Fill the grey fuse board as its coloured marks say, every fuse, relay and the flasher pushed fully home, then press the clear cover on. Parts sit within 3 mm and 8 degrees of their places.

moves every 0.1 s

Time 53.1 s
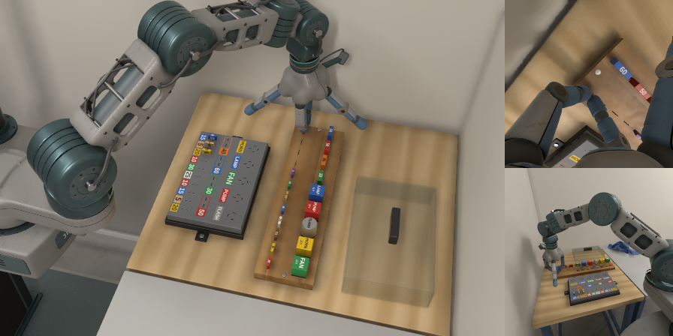C549 R529748499507600499476500403000t500491658i624500638m500510658r376500638e469661459

Ri494500505r507500506
Ri494500505r506500505
Ri493500505r505500504
Ri493500505r505500504
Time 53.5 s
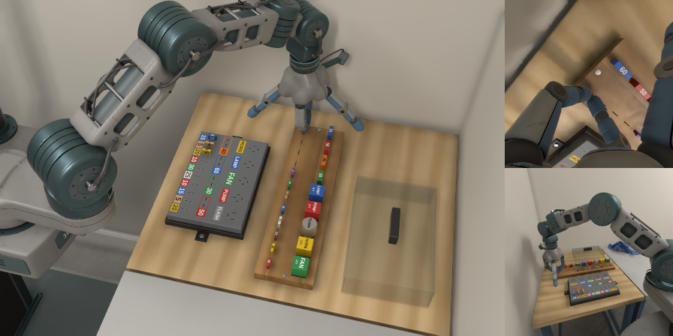C549 R529748499507600499476500403000t500491657i616500645m500510657r383500644e469661459

Ri494500505r505500504
R500500500i493500504r503500502
R500499500i496500503r500500499
R500498500i499500500r499500499
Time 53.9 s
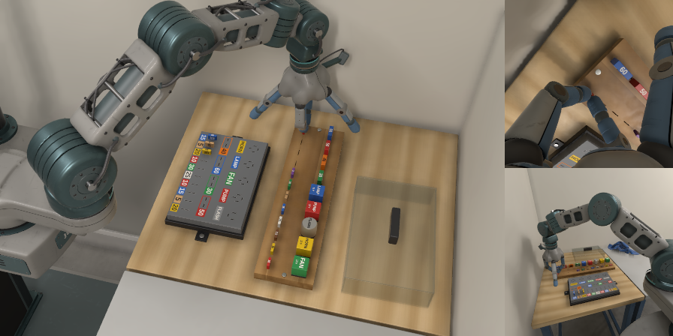C549 R529748499507600499476500403000t500491657i609500650m500510657r388500648e469661459

R500497500i498500501r503500502
Ri499500500r506500504
R500499500
hold
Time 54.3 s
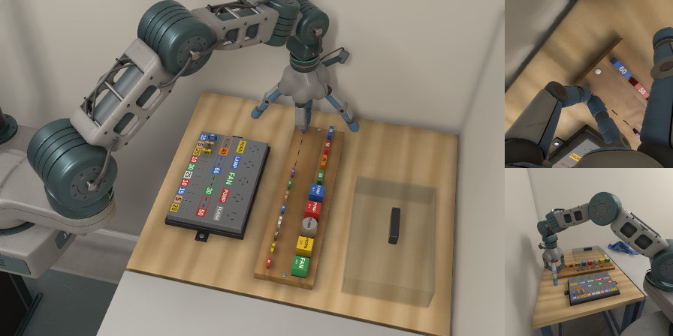C549 R529747499507600499476500403000t500491657i607500650m500510657r391500650e469661459

hold
R500492499
R499485499
R496483498500497500500
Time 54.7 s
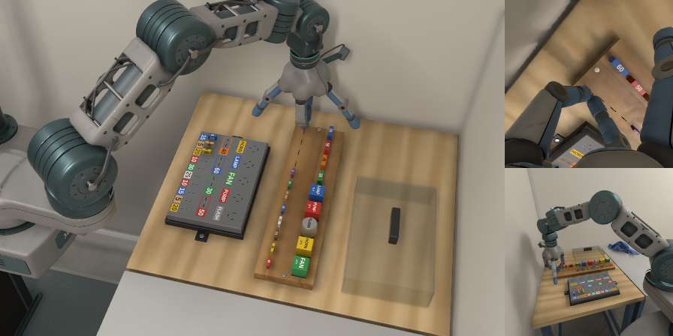C549 R529744499507600499476500403000t500491657i607500650m500510657r392500651e469660458

R490486495500491501500
R479491489500482501500
R467496484500472500500
R455498479500463500500
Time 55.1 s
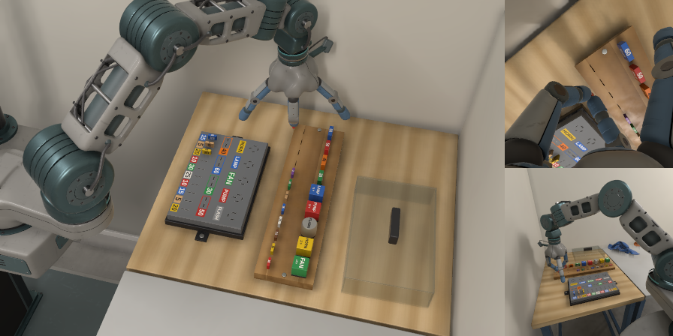C549 R521740495507600500501500400000t500491657i607500650m500510657r392500651e462653452

R447499475500456500500
R443500473500452501500
R441500472499451501500
R443500474499453501500
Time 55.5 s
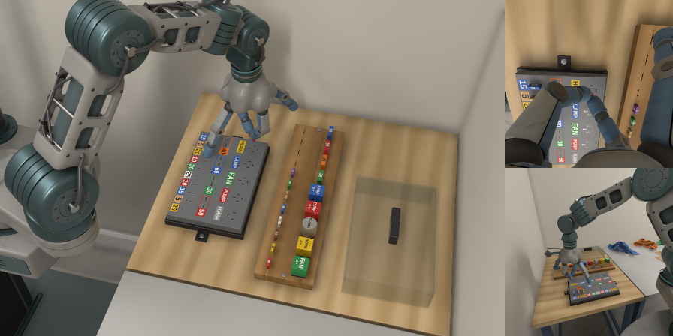C549 R500740485506600504557500418000t500491657i607500650m500510657r393500651e446643437

R447500476500456501500
R456503479500463501500
R466506483500471501500
R480507490499482501500
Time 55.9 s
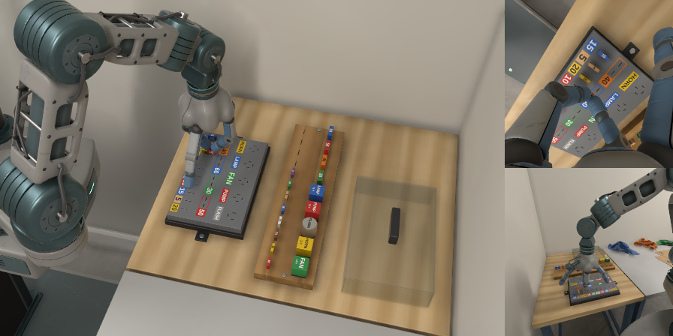C549 R478741475503600507595499469000t500491657i607500650m500510657r393500651e434637426

R491506496499492501500
R497504499
R499502500500500501500
hold
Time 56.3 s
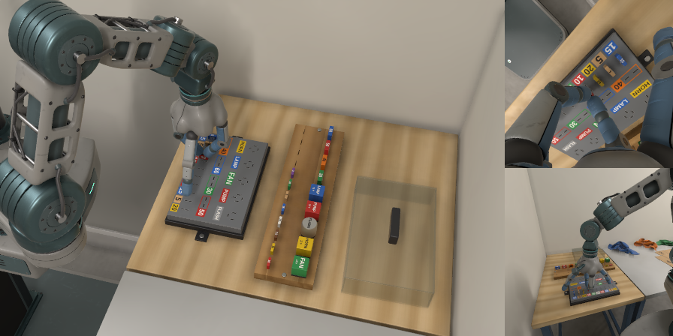C549 R475743474502600506597500476000t500491657i607500650m500510657r392500651e433637426

hold
hold
R500502501
R500504501
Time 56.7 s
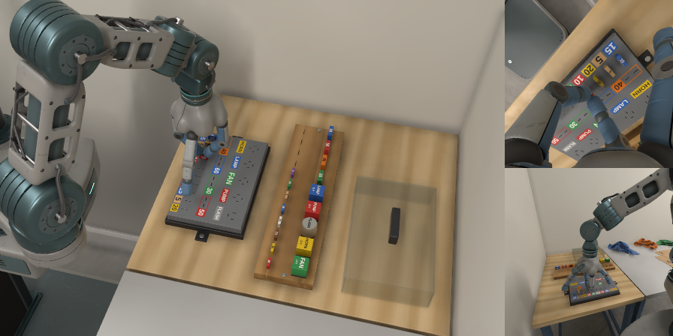C549 R475743474502600506597500476000t500491657i607500650m500510657r392500651e434637426

R500506500
R500508499
R500511499
R500513499
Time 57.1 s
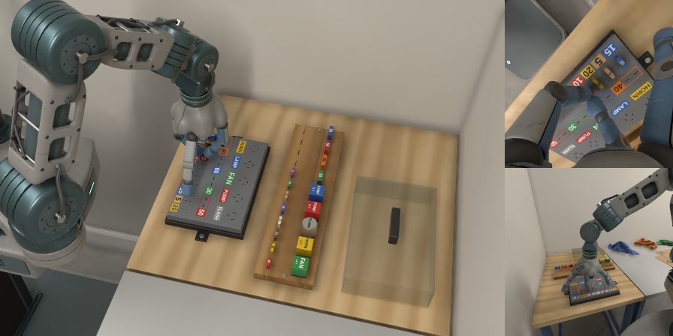C549 R475744474502600507597500476000t500491657i607500650m500510657r392500651e434638427

R500514499
R500511499
R500511499
hold
hold
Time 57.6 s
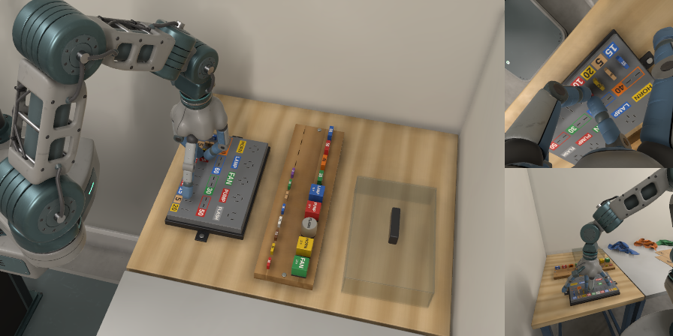C549 R475745474502600507597500476000t500491657i607500650m500510657r393500651e435638427

R500505499t500503499i501500500m500495498r499500499
R500500499t500499500i508500495m500499499r492500495
R500499499t500494500i512500492m500504500r487500490
R500499500t500493500i514500489m500506500r486500489
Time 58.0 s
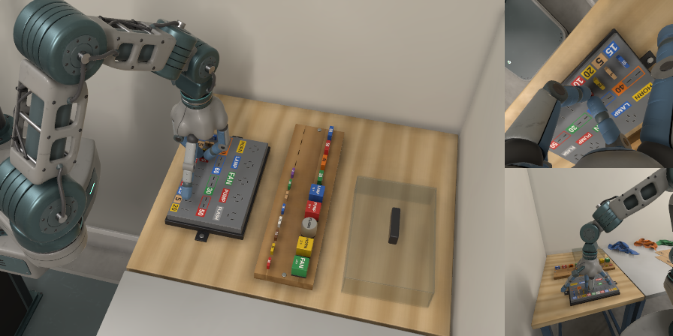C549 R475745474501600506597500476002t500490657i614500646m500510657r386500646e434638427

R500498500m500506501r490500492
Ri506500495
R500497500
R501494500500501500500
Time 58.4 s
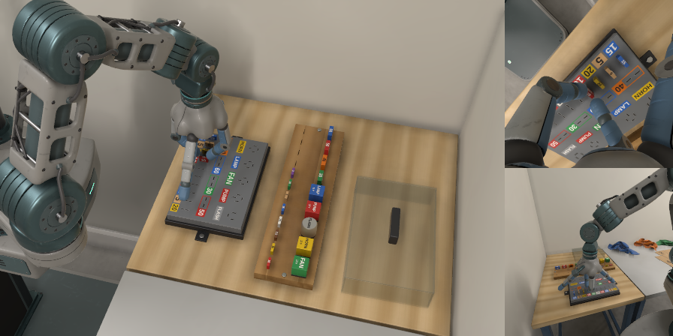C549 R475744474502600506597500476013t500484657i623500639m500516657r376500638e434638426

R506491498500506500500
R513491496500513500500
R523493493500523500500
R531496490500532500500e511507500
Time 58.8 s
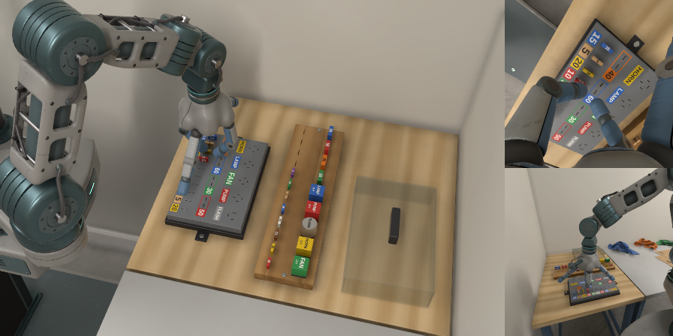C549 R479741473503600506593500463013t500484657i624500638m500516657r376500638e435637425

R540499487500540500500
R545500484500546500500
R548500485500549500500
R548500485500549499500
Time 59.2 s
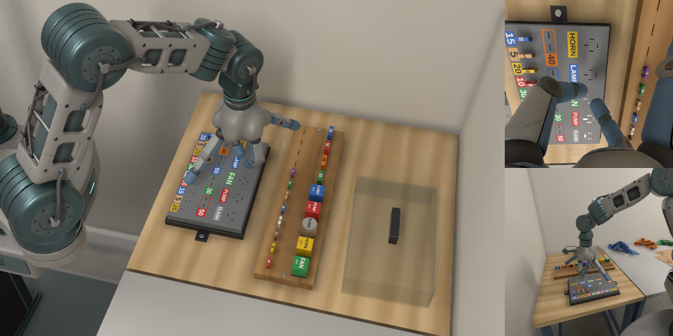C549 R499740466505600503546501411013t500484657i624500638m500516657r376500638e444641427

R545500485500546499500
R540501487500541499500
R532503490499532499500
R523506493500523499500
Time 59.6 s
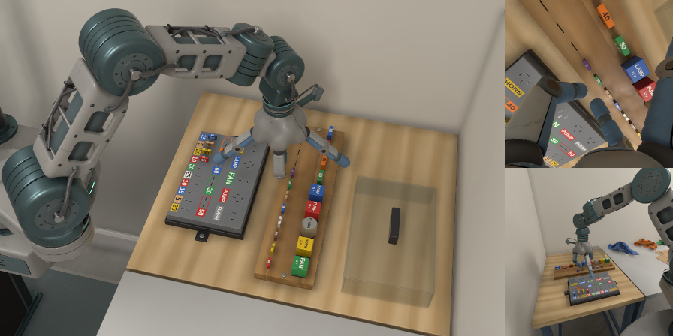C549 R516741461506600499488500401013t500484657i624500638m500516657r376500638e454646430

R512511496500513499500
R504515498
R500515500
R500512500500500500500
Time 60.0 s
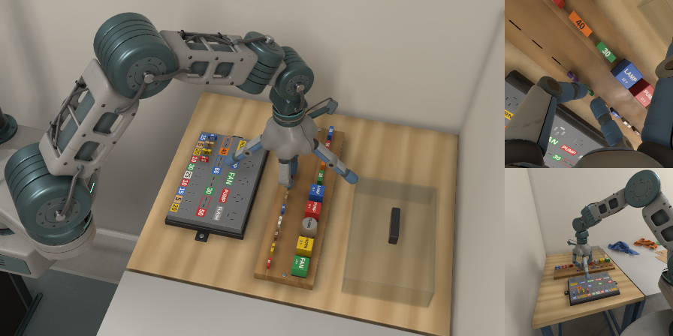C549 R519746459507600498476500403013t500484657i624500638m500516657r376500638e458648432

R500507500
hold
hold
hold
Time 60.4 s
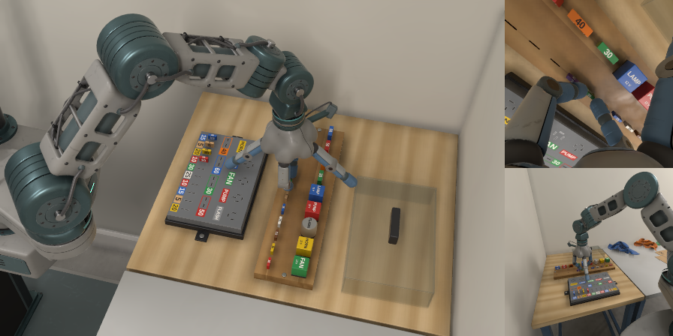C549 R520748460506600498476500403013t500484657i624500638m500516657r376500638e459649432

Rt500504500m500495500
hold
Rt500504500m500495500
Rt500504500m500495500
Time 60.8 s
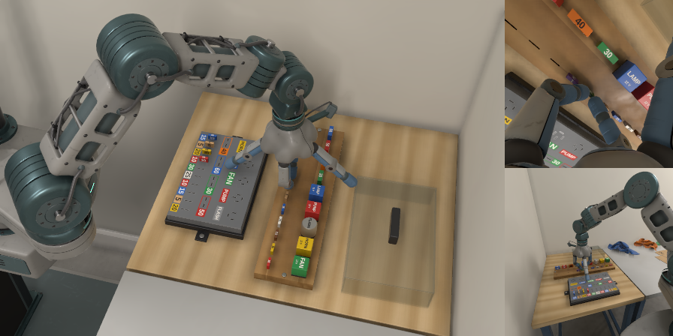C549 R520748459506600499476500403004t500488657i624500638m500511658r376500638e459649432

Rt500504500m500495500
Rt500504500m500495500
Rt500501500m500499499
Rt500503498i499500501m500494497r501500501
Rt500504497i496500504m500493496r505500504
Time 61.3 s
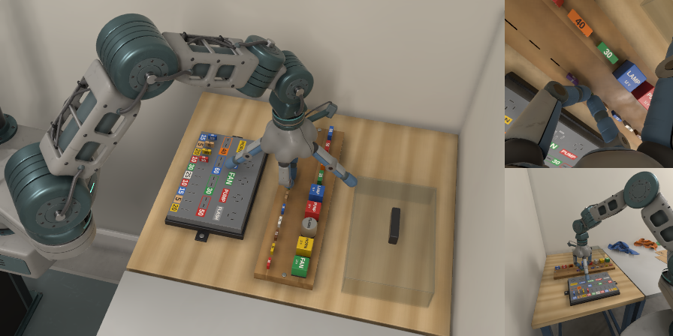C549 R520748459506600498476500403000t500490658i623500639m500509658r376500639e458649432

Ri494500506m500493496r506500506
Ri493500506r507500506
R500501500r507500505
hold
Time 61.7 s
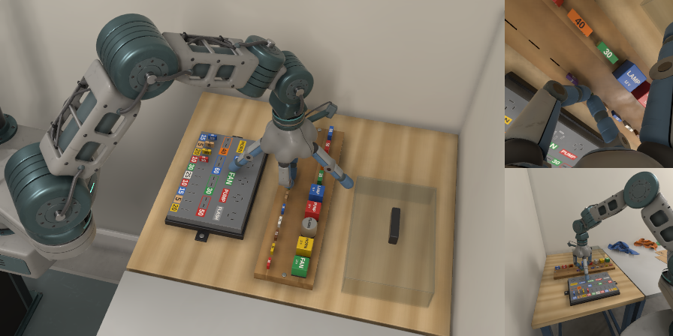C549 R519748459506600498476500403000t500490657i617500644m500509658r384500645e458649432

R500499500
R500492500i498500501r506500504e497501497
R500485500
R496483500500496500500i498500501r506500504
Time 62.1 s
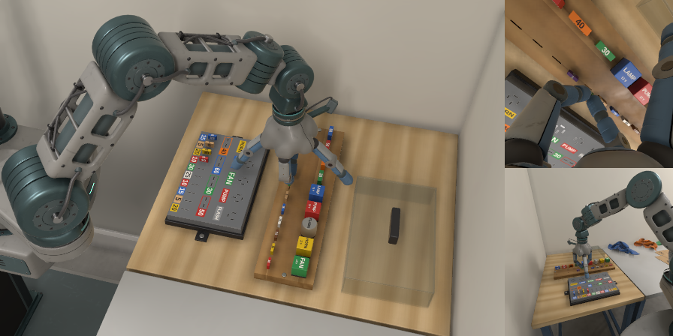C549 R519744459507600499476500403000t500490657i614500646m500509658r391500649e457649431

R492487502500491500500i495500504
R481493504500482500500i493500505
R471497505500473500500i495500503
R462499507500463500500i500500499
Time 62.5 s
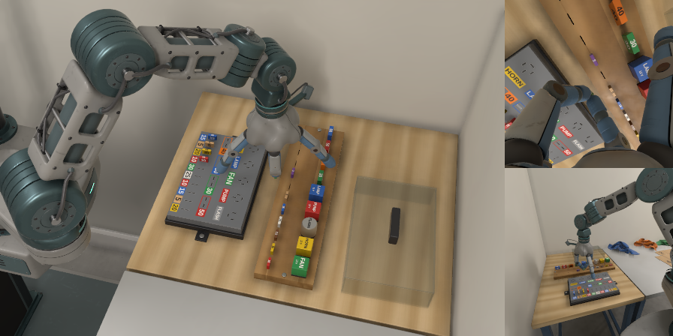C549 R512741461507600500501500400000t500490657i609500650m500509658r393500651e451645429

R456500508500456501500i500500499
R452500509500452501500i498500501
R451500509500451500500
R452500509500453500500
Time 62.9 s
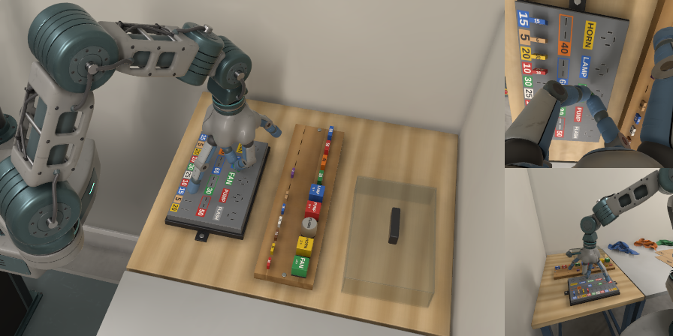C549 R490741465506600505571499429000t500490657i607500650m500509658r393500651e439639424

R455500509500456501500
R463501507500463501500
R472503506500471501500
R483504503500483501500
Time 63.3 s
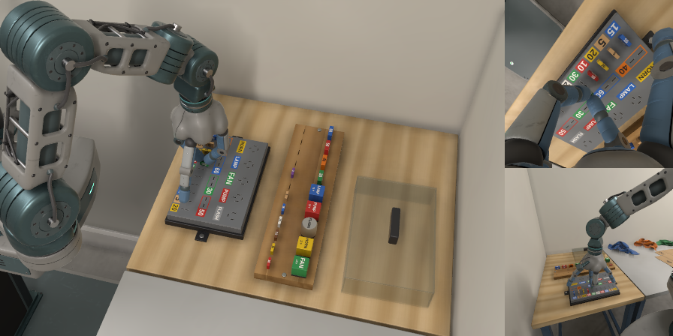C549 R475742468503600507596499472000t500490657i607500651m500509658r393500651e431636422

R492504502500492501500
R497502501
R499501500
hold
hold
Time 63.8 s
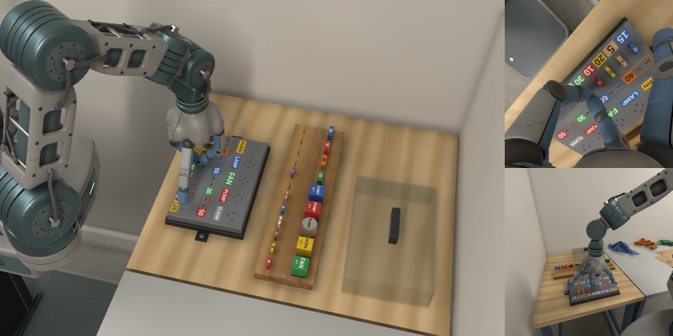C549 R474743468502600507597500476000t500490657i607500651m500509658r393500651e431636422

hold
R501500499
R501501499
R501502500
R500504500
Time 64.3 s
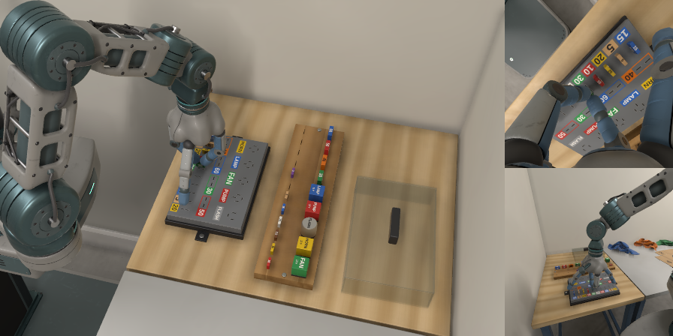C549 R474743468502600507597500476000t500490657i607500651m500509658r393500651e431637422

R500506500
R500508500
R500511500
R500512500
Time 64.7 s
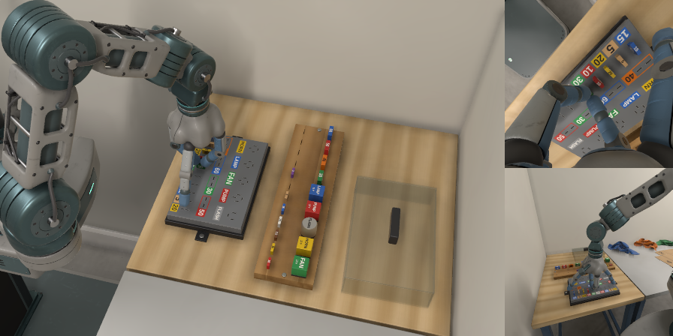C549 R474744468502600507597500476000t500490657i607500651m500509657r393500651e432637423

R500513499
hold
R500511499
hold
hold
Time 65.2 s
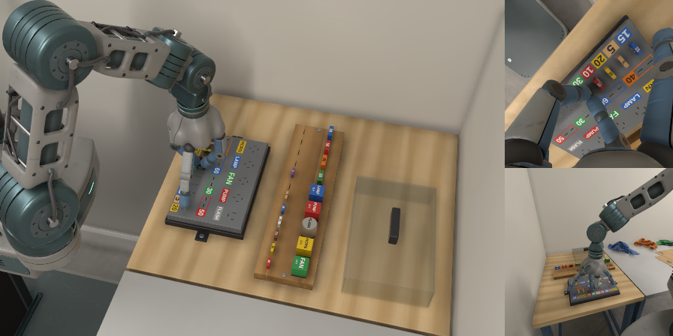C549 R474745468502600507597500476000t500490657i607500651m500509657r393500651e432637423

R500505499t500503499i502500499m500495498r498500499
R499500499t500499500i508500495m500500499r492500495
R499499499t500496500i513500491m500506500r486500490
R500499500t500494500i514500490m500507500r486500489
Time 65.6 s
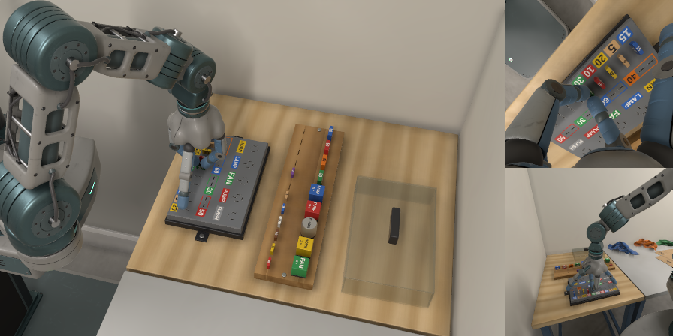C549 R474745468501600507597500476002t500489657i613500647m500510657r386500647e432637423

R500498501i511500491m500507501r490500491
hold
R500496500
R501494499i501500499
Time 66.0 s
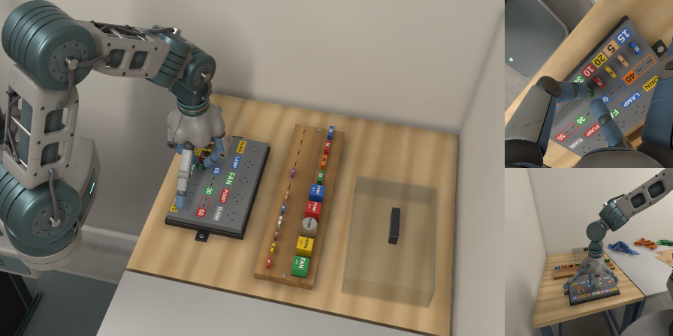C549 R474744468502600507597500476013t500484657i624500638m500516658r376500638e432637423

R504492497500503500500r500500501
R508491493500509500500
R517493486500520500500r499500500
R526496479500530500500
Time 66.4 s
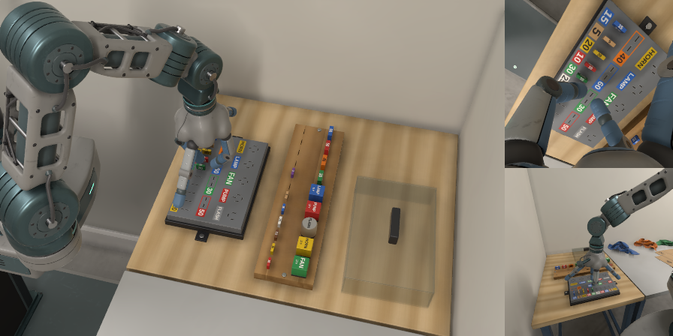C549 R479740464503600506590500456014t500484657i624500638m500516658r376500638e431636421

R535498472500539500500e510506494
R540500466499546500500e513508494
R544500463500550500500
R545501464500551500500
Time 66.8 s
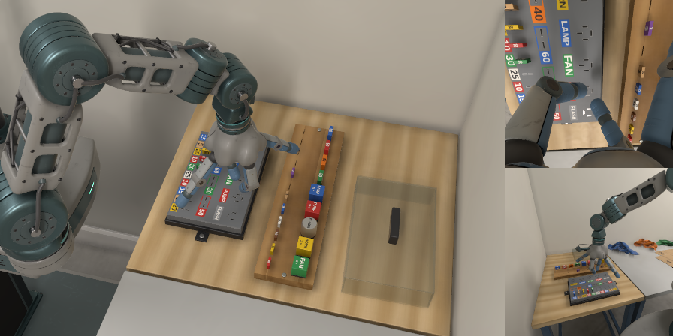C549 R497740450505600503542501409014t500484657i624500638m500516658r375500638e437639418

R543500466500548499500
R538500469499544499500
R530502475499535499500
R522506482500525499500
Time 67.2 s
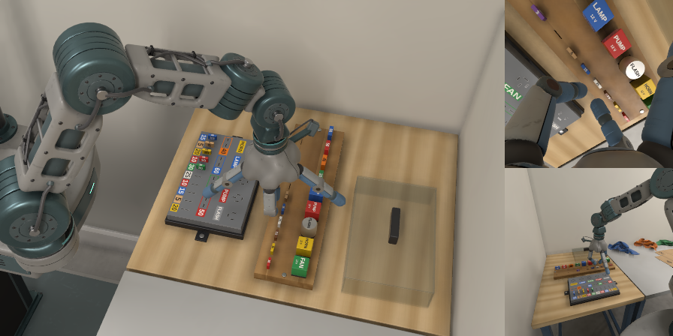C549 R511741438506600499488500401014t500484657i624500638m500516658r375500638e446642417

R512511491500514499500
R504516497
R501516500
R500512500
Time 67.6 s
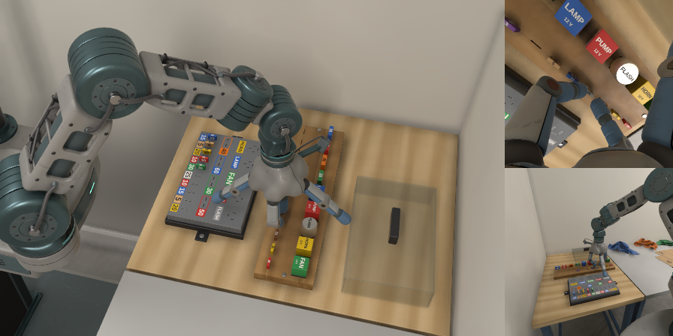C549 R514747436506600498476500403014t500484657i624500638m500516658r375500638e451645418

R500506500500500500500
R499502500
hold
hold
Rt500504500m500495500
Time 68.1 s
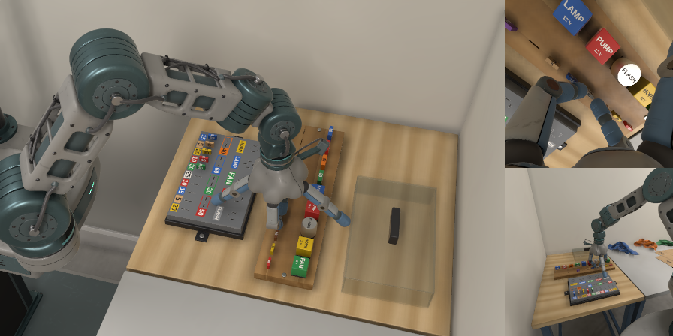C549 R514748436506600498476500403014t500484657i624500638m500516658r375500638e451645418

hold
Rt500504500m500495500
Rt500504501m500494500
Rt500504501m500494500
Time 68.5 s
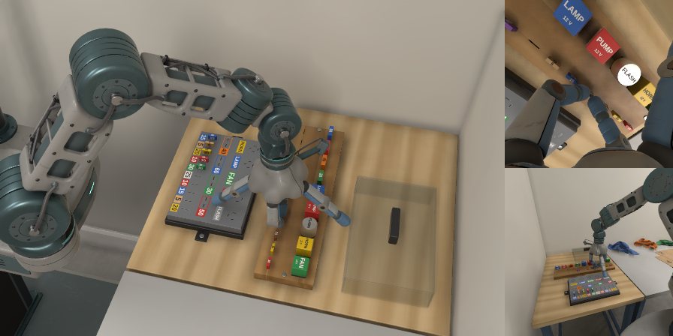C549 R514748436506600498476500403001t500490658i624500638m500510658r375500638e451645418

Rt500505500m500494500
Rt500502499m500497499r501500501
Rt500505497i496500503m500493496r503500503
Ri494500506r506500505
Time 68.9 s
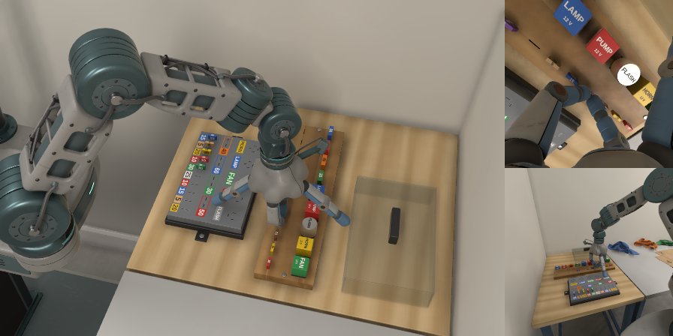C549 R514748436506600498476500403000t500490658i623500639m500508658r376500639e451645418

Ri493500506r507500506
Ri493500505m500493496r506500505
Ri494500504r507500505
Ri494500504r506500504
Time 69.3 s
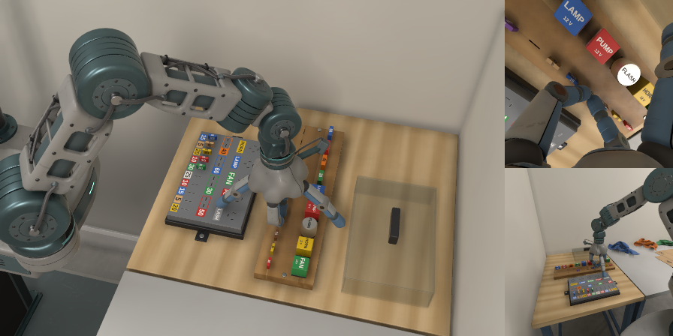C549 R514748436506600498476500403000t500490658i614500646m500509658r385500646e451645418

R500500500i494500504r505500504
R500493500i495500504r506500504
R500485500i495500503
R497483502500497500500r501500500
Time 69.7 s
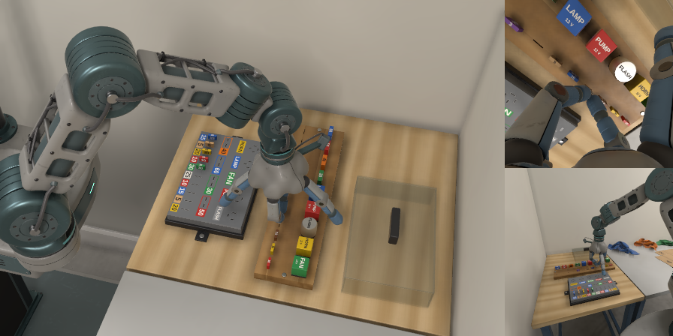C549 R514744436506600499476500403000t500490658i608500650m500509658r392500650e450644417

R492488505500492500500r501500500
R483493511500482500500
R474497517500472500500
R466499523500462500500
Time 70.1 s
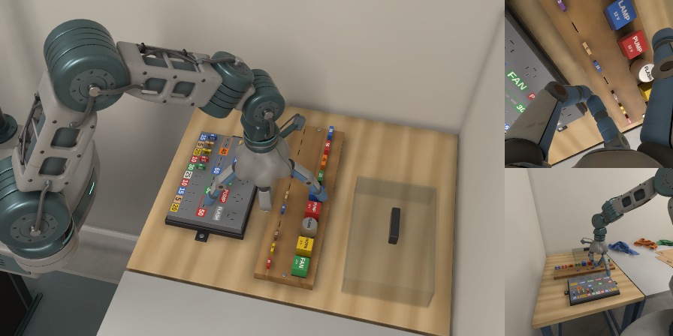C549 R505741441507600501508500400000t500490658i607500651m500509658r392500650e444641417

R461500526500456500500
R457500528500453500500r501500501
R455500529500451501500e477495499
R457500528500453501500
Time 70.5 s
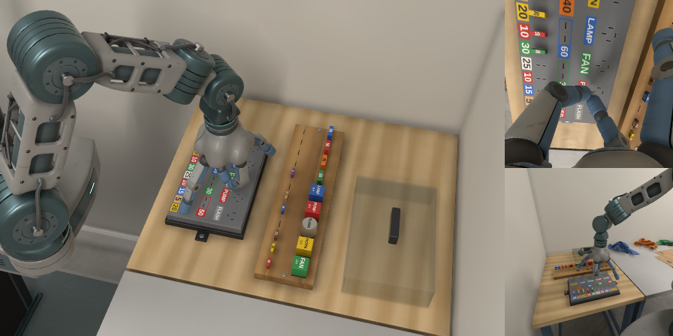C549 R489741452506600504564499423000t500490658i607500651m500509658r393500651e434637417

R460500526500456501500
R467501523500463501500
R474503518500471501500
R484504510500482501500
